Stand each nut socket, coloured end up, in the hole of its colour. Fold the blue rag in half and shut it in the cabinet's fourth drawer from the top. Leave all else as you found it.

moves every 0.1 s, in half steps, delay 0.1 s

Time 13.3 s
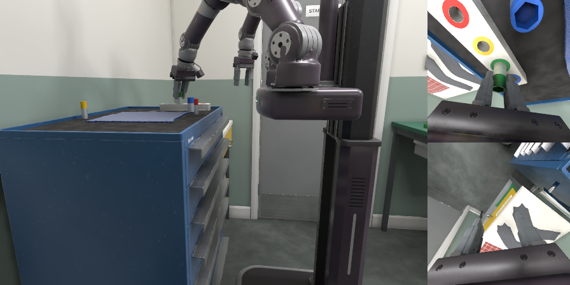C513 R532504589492599511420500440060e559404534 L461519540474591532423500437023e513430475

L501508498
L503508499
L503508499
L502508496
L502508496
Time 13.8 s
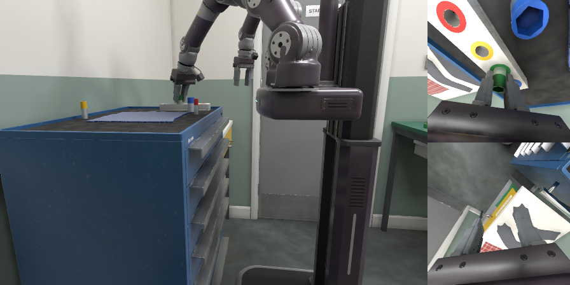C513 R532504589492599511420500440060e559404534 L461522541474591532423500437023e513432476

L502508496
L501498498
hold
hold
L502498496
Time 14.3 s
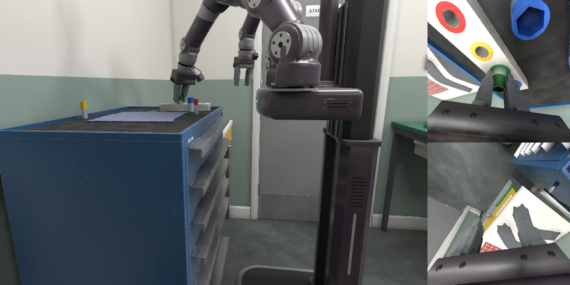C513 R532504589492599511420500440060e559404534 L461522541474591532423500437023e513432476

hold
hold
L502496496500500500517
hold
L501492498
L501488498
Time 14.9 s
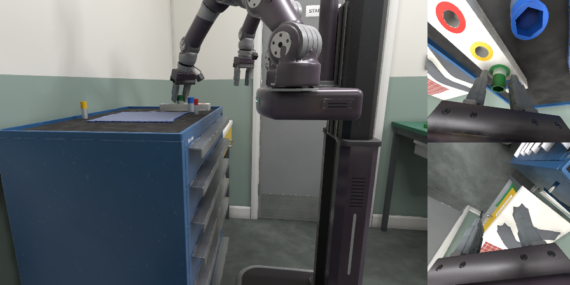C513 R532504589492599511420500440060e559404534 L461522540474591532423500437040e513431476

L501468498
L504448493500500500523
L517440475498500499500
L530444453497500496500
L546474431496498496500
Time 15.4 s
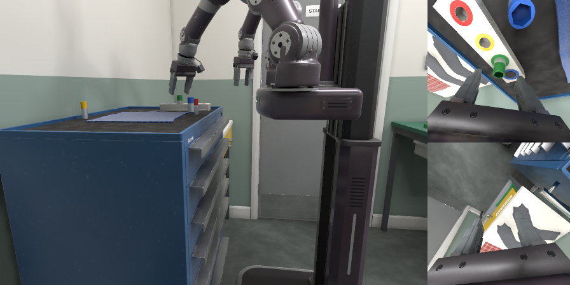C513 R532504589492599511420500440060e559404534 L462512538474591531423500437063e516426472

L554504420496498496500
L548514428496498496500
L535514444496498496500
L518510469
hold
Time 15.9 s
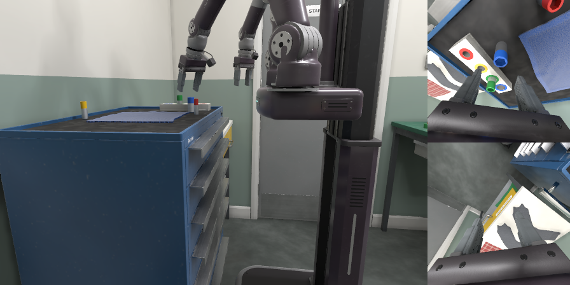C513 R532504588492599511420500440060e559404534 L473511521477593528423500436063e523416461

L502500496
hold
L502500496
L505514498
L509528500498500499500
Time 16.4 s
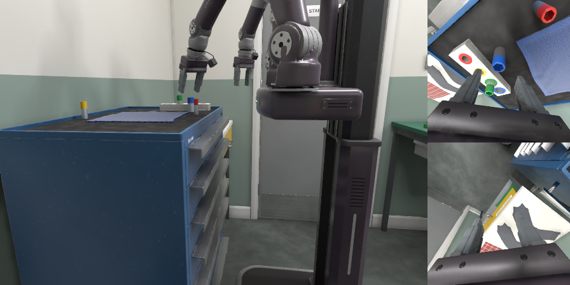C513 R532504589492599511420500440060e559404534 L474512520477593527424500436063e523416461

L507536499
L503538499
L502538496
L502530496502502501460
L501518498500502500460
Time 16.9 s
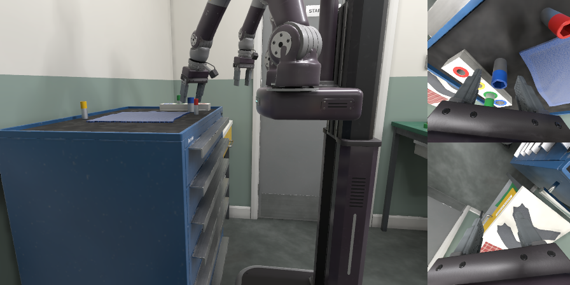C513 R532504589492599511420500440060e559404534 L475522520478594527423500436061e521420465

L501508498500500500460
L501502498500498500490
L502502496500500500490
L502502496500500500490
hold
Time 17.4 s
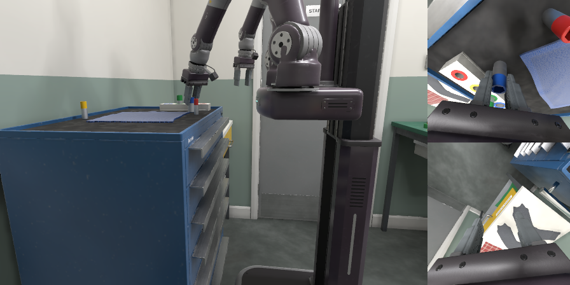C513 R532504589492599511420500440060e559404534 L475523520478594527423500436026e520421466

hold
hold
L502476496
L501448498
L496418504
L486406511500498500500
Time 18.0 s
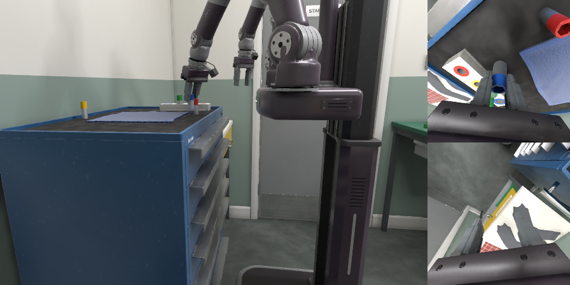C513 R532504589492599511420500440060e559404534 L475518520478594527423500436026e522419464

L461426529500496500500
L436456551
L421480563502498501500
L418492564
L426500559501498503500
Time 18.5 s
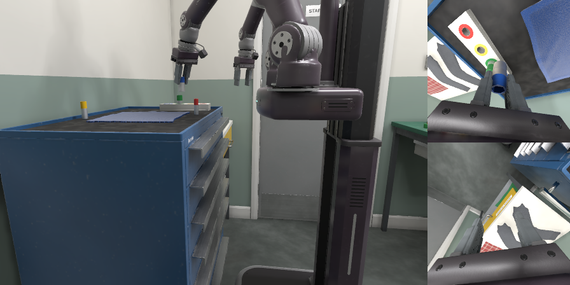C513 R532504589491599511420500440060e559404534 L462503531478594526425500434026e517421467

L437506549
L461522532503498504500
L482536513
L494542504
L501540498
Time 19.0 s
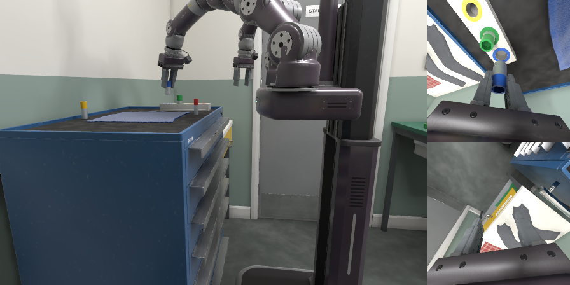C513 R532504589492599511420500440060e559404534 L448508542476594526426499433026e507435477

L504522497
hold
hold
hold
L501498498
L499500497
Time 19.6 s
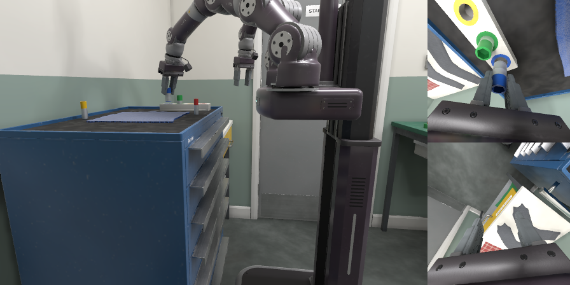C513 R532504589492599511420500440060e559404534 L448514542476594526426499433026e506437478

L500504496
L502506496
L502508496
L502508496
L502508496
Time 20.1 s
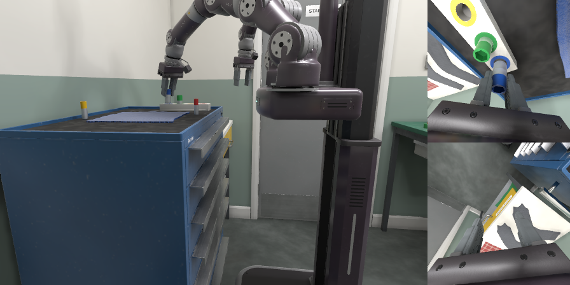C513 R532504589492599511420500440060e559404534 L448516542476594526426499433026e506438478

L503508499
L503508499
L502508496
L502508496
L502508496
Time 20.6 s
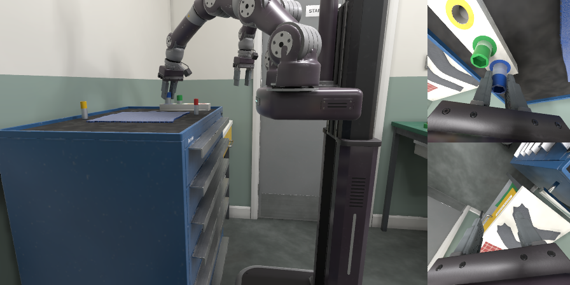C513 R532504589492599511420500440060e559404534 L448519542476594526426499433026e506439479

L503508499
L503508499
L501508498
L502508496
L502496496
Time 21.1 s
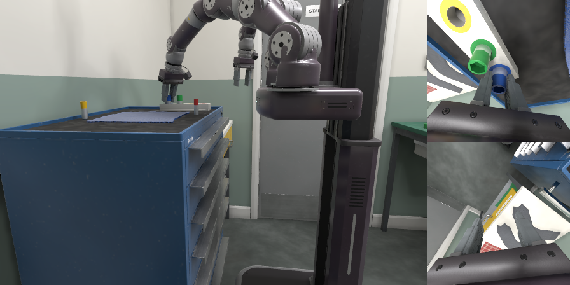C513 R532504589492599511420500440060e559404534 L448522542476594526426500433026e505441479

hold
hold
hold
hold
hold
L502496496500500500516
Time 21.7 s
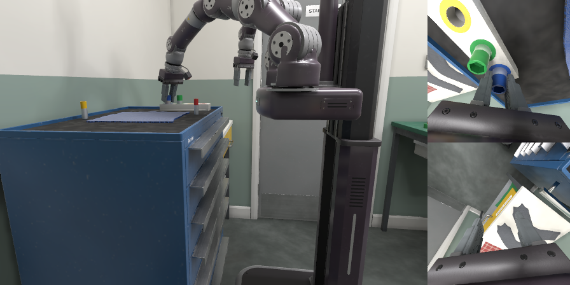C513 R532504589492599511420500440060e559404534 L448522542476594526426499433026e505441479

hold
L501494498
L503488499
L504470497
L501450494500498500513
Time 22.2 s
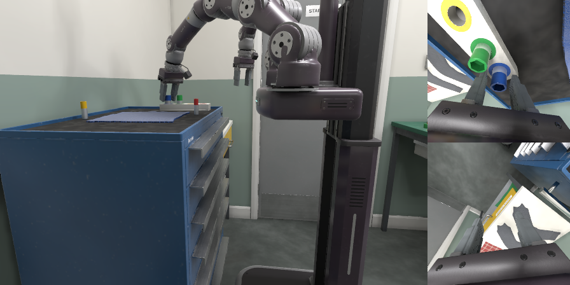C513 R532504589492599511420500440060e559404534 L448521542476594526426499433042e505440479

L488434480502496501500
L471434461502492501500
L454460441502488501500
L441490426503484504500
L435502420503480504500
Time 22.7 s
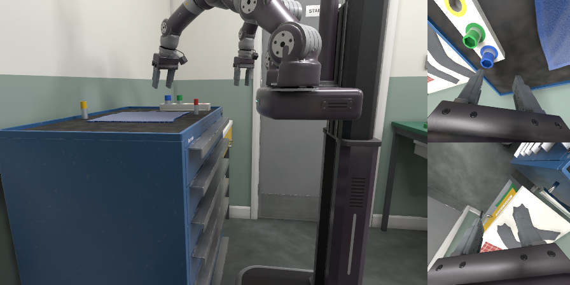C513 R532504589492599511420500440060e559404534 L442507535474593526430500429055e505434473

L434504418503480504500
L436504418502482505500
L436504418502482505500
L435504420502480505500
L435504420503480504500
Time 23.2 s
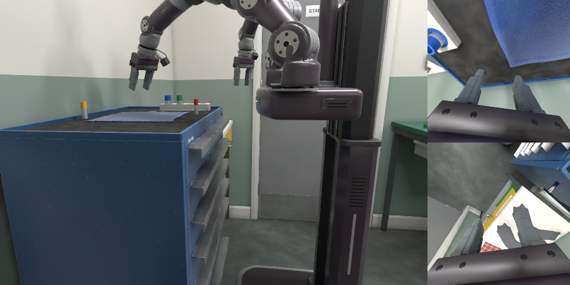C513 R532504589492599511420500440060e559404534 L424509513467591523443500418055e498433464

L436504418503480504500
L434502418502480505500
L434502418502480505500
L436502418502482505500
L436504418502482505500
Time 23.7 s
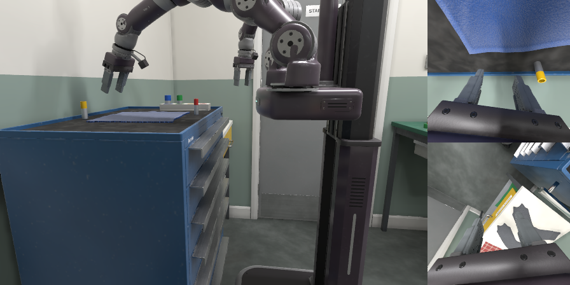C513 R532504589492599511420500440060e559404534 L405510492460590518459500409055e490437455

L438504422500482504500
L449502436500484504500
L463500453500488504500
L481498475501494503500
L496498491
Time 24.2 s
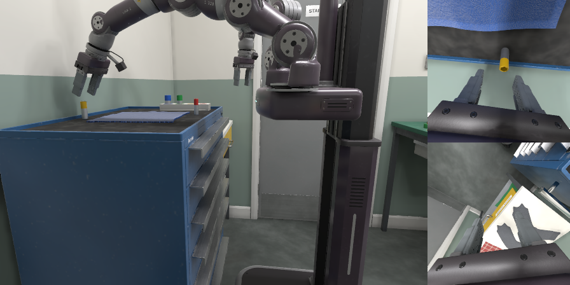C513 R532504588492599511420500440060e559404534 L390511474455588513473500404055e482445448

hold
hold
hold
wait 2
L504498500
hold
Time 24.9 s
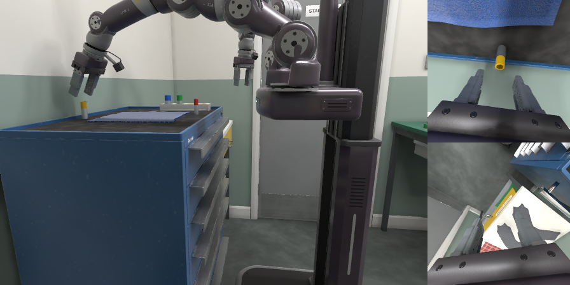C513 R532504588492599511420500440060e559404534 L390511473454588513474500404055e482446448

hold
hold
L498514499
L497530501
L498538499
L500538500
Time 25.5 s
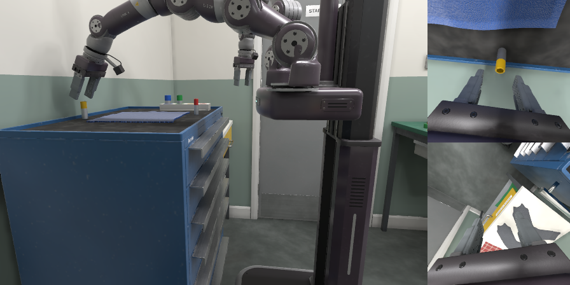C513 R532504588492599511420500440060e559404534 L389515473455588513474500404055e481448448

L501536498
L501530498499500502460
L504518497499500502460
L503506499502500501460
L501498498502500501477
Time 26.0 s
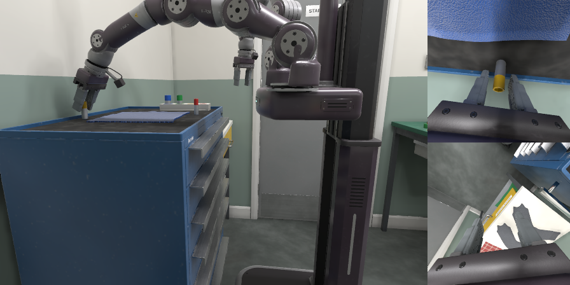C513 R532504588492599511420500440060e559404534 L389524473454588512474500404023e480451449

L501498498
hold
hold
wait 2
L503472499500504500500
L504444500497508501500
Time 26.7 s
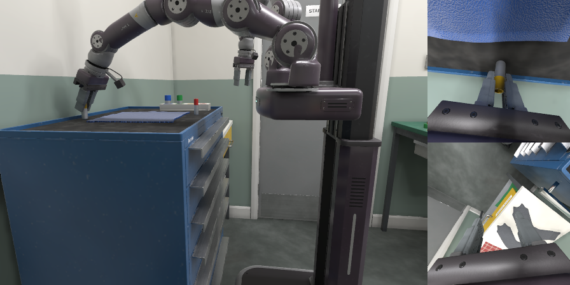C513 R532504588492599511420500440060e559404534 L389524473454588513473500404018e480451448

L510416503495510502500
L520408510493514501500
L546428530493516501500
L571460551496518500500
L584484565498518499500
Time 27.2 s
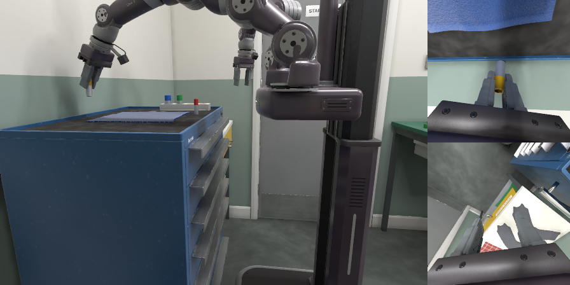C513 R532504588492599511420500440060e559404534 L396505478454588514462495408018e485440449

L588494566501518498500
L588498566501518498500
L588498566501518498500
L588498566501518498500
L588498565501518498500
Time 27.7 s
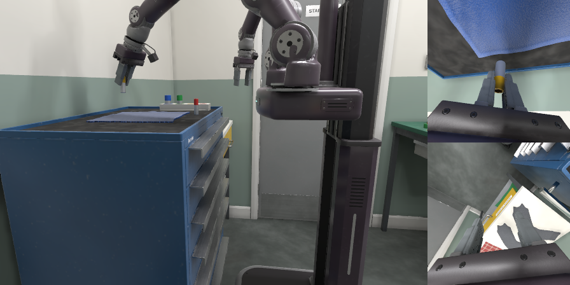C513 R532504589492599511420500440060e559404534 L418503496457588521447495415018e499427454

L590498565501518498500
L589498567504518497500
L588498566504518497500
L588498565502520496500
L589498567501520498500
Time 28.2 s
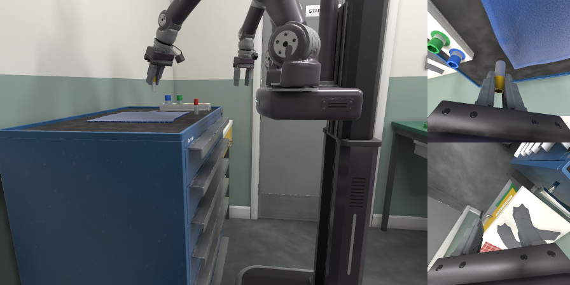C513 R532504589492599511420500440060e559404534 L442503514462588529434497425018e511421459

L589498567503518499500
L590498565504518497500
L588498565504520497500
L581502561502520496500
L571510554502516496500
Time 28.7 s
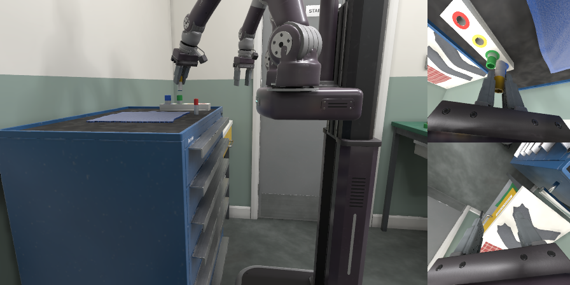C513 R532504589492599511420500440060e559404534 L465503532469588536422498437018e521418463

L547526535504510497500
L523540516
L509544504
L503540499
L501524498
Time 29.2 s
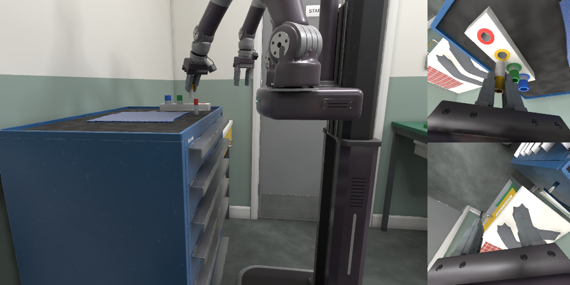C513 R532504589492599511420500440060e559404534 L473512539473588539418500442018e523421469

hold
L502498496
L502498496
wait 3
L499498497
hold
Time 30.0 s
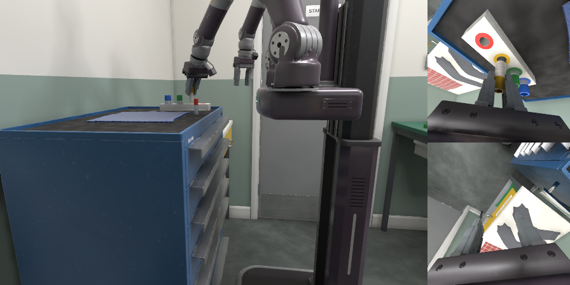C513 R532504589492599511420500440060e559404534 L473514539473588539418500442018e522423470

hold
hold
L502500496
L501504498
L501508498
L501510498
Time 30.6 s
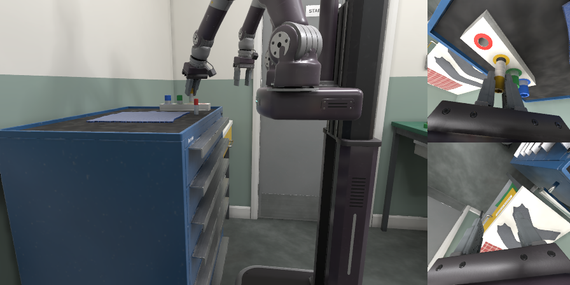C513 R532504589492599511420500440060e559404534 L473515539473588539418500442018e522423470

L501510498
L502508496
L502508496
L501508498
L501510498
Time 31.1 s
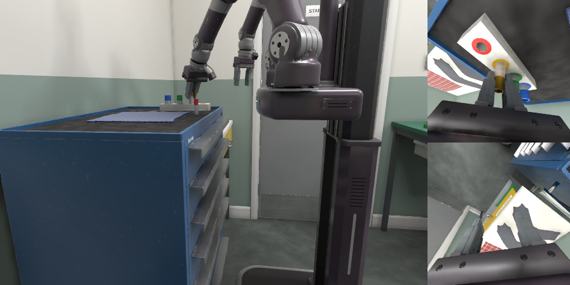C513 R532504589492599511420500440060e559404534 L473518539473588539418500442018e521424471

L501510498
L502510496
L502510496
L501510498
L501508498
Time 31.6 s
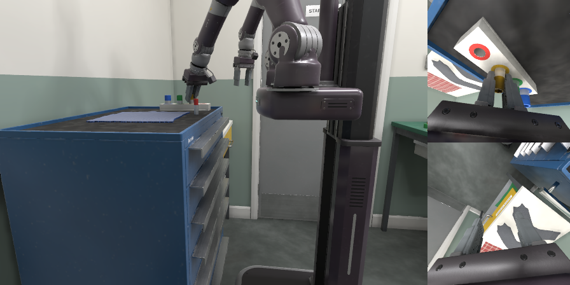C513 R532504589492599511420500440060e559404534 L473522539473588539418500442018e520426472

L501508498
L502508496
L501498498
hold
hold
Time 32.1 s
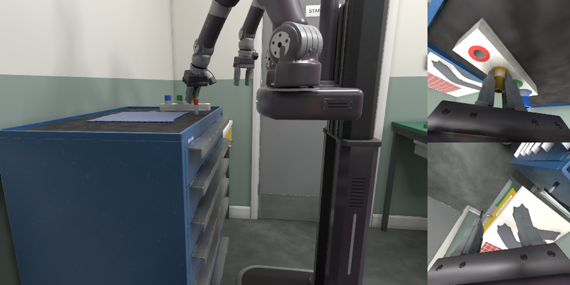C513 R532504589492599511420500440060e559404534 L473522539472588539418500442018e520426472

hold
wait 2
L502498496500500500517
L502496496
L501492498
L501488498
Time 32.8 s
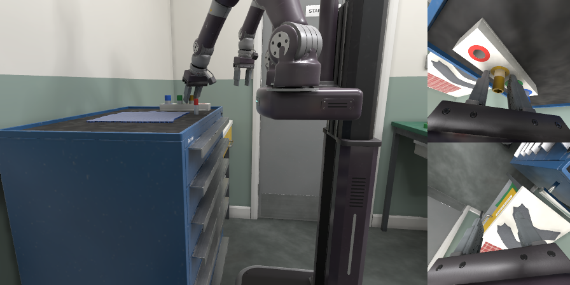C513 R532504589492599511420500440060e559404534 L473522539473588539418500442035e520426472

L501470498
L501452494498500499517
L505438476495498497500
L510436454494494495500
L515462425489490490500
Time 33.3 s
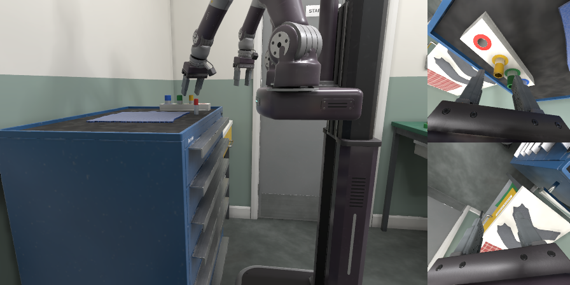C513 R532504589492599511420500440060e559404534 L473513537473589537419500442052e522421468

L517494403484488487500
L519508395480486486500
L520512394481486484500
L520512394481486484500
L520510398483488485500
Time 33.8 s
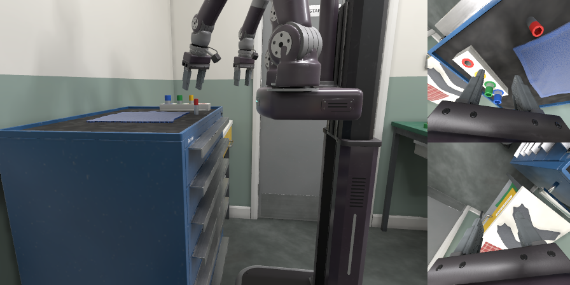C513 R532504589492599511420500440060e559404534 L478509513480595523425501433052e526414457

L516508414486490488500
L513506435489492490500
L507504463492494494500
hold
hold
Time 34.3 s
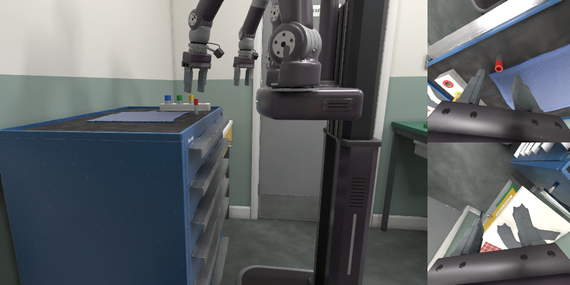C513 R532504588492599511420500440060e559404534 L481511494488599512431500427052e528411450

L501498498
L502500496
L504514497500502500500
L508528497
L507536499502502501500
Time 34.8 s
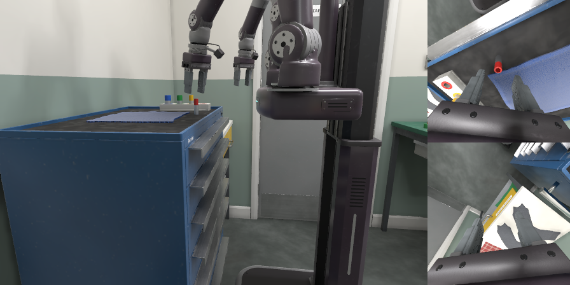C513 R532504589492599511420500440060e559404534 L482512494488599511431500427052e528411451

L504538500
L501536498
L502532496500500500460
L501520498500500500460
L501508498500500500460
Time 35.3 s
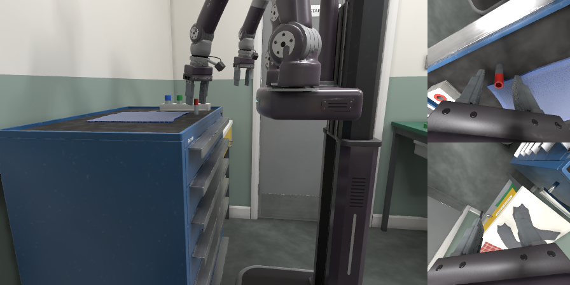C513 R532504589492599511420500440060e559404534 L482522494488599511431500428051e524415454

L501500498500500500480
hold
hold
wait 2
L501478498500502500500
L503456504500506500500
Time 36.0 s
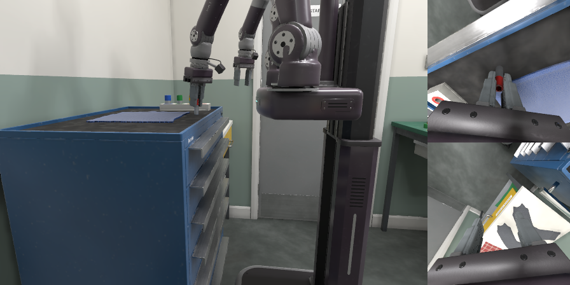C513 R532504589492599511420500440060e559404534 L483523494489599511430500428015e524415455

L504446527500512500500
L506448555500516500500
L509466576500516500500
L510484588502514501500
L510494592503514499500
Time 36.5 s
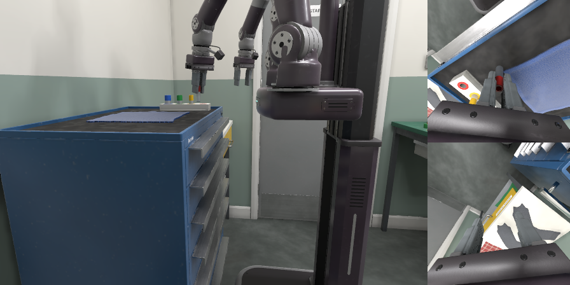C513 R532504588492599511420500440060e559404534 L484512508490599511422499437015e527413456

L509496594503514499500
L510496592503514499500
L509498585502512501500
L508508564504510502500
L504516542
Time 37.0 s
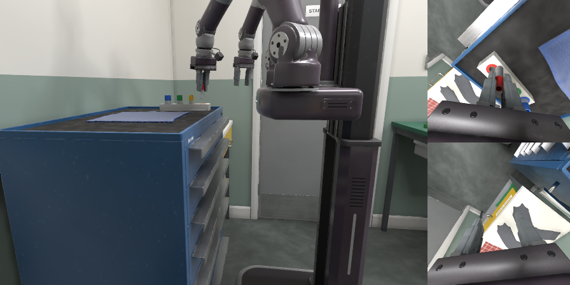C513 R532504589492599511420500440060e559404534 L486511532491599513415499447015e524421471

L502512519503502499500
hold
hold
hold
L501500498
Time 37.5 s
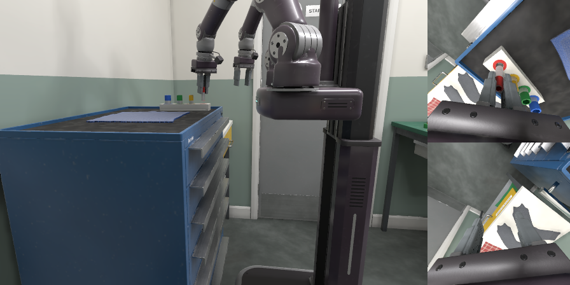C513 R532504588492599511420500440060e559404534 L487514536492599514414500448015e523424475

L501504498
L501508498
L500508496
L500508496
L501510498
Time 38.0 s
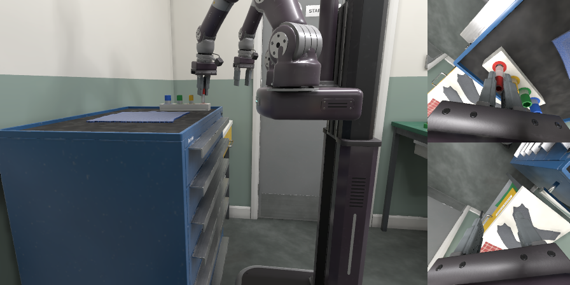C513 R532504589492599511420500440060e559404534 L486516536492599514414500448015e523425475

L501510498
L501510498
L502510496
L502510496
L501508498
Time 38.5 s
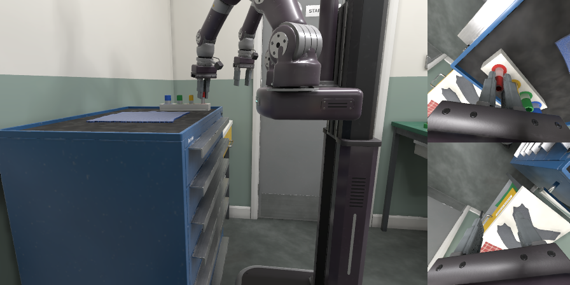C513 R532504589492599511420500440060e559404534 L486519536492599514414500448015e522426476

L501508498
L501510498
L501510498
L501510498
L502508496
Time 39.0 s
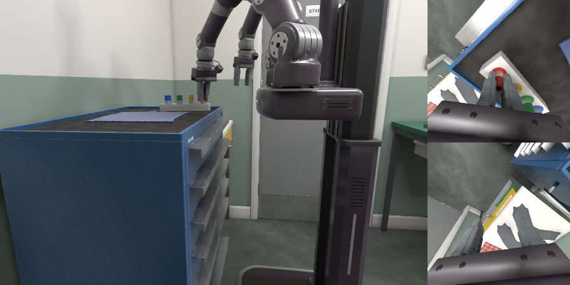C513 R532504589492599511420500440060e559404534 L486522536492599514414500448015e522427477

L501498498
hold
L501498498
hold
hold
hold
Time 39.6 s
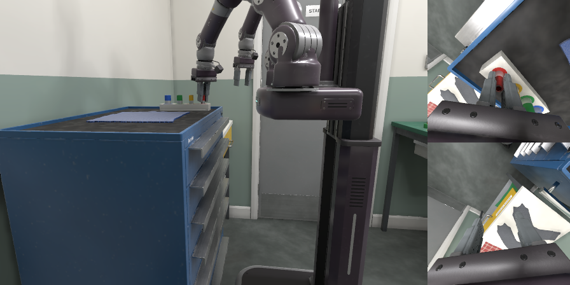C513 R532504589492599511420500440060e559404534 L486522536492599514414500448015e522427477

R488498487501490498480 L502496496500500500517
R475500474502480496500
R462500463504472496500 L499494497
R454500457504468497500 L499488497
R452500453501464498500 L501468498
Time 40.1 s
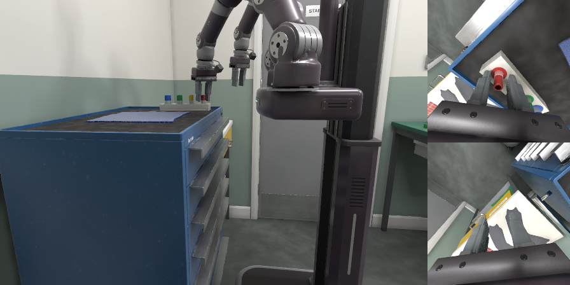C513 R526505583493599512431504428040e558404532 L486521536492599514414500448032e522427477

R452500453500462500500 L500448496499502502508
R452500453500462500500 L491436478499504502500
R450502453500462500500 L480434456497508501500
R449502450500462500500 L464458433495514502500
R450500453500462500500 L450486417492516503500
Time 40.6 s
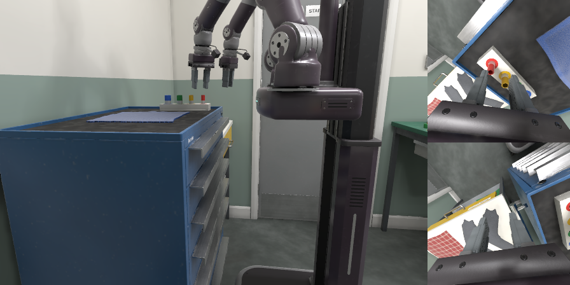C513 R513505571491599510459505409040e556404530 L483507530491599513412499452040e523421471

R450500453500462500500 L447500409492518503500
R450502453500462500500 L447502409492518503500
R450502453498462499500 L447502409490518502500
R450500453498462499500 L448502407490518502500
R449500454500462500500 L448502407493518501500
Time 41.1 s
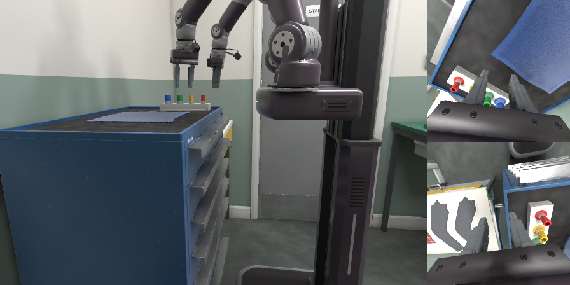C513 R499506559490599506494506400040e551404530 L468507506492599508405495468040e519417460

R452502453500462500500 L448502407493518501500
R452502453500464500500 L448500407493518501500
R452500453500464500500 L447502409493518501500
R452500453500462500500 L447504409493520501500
R452502453500462500500 L447508409494520499500
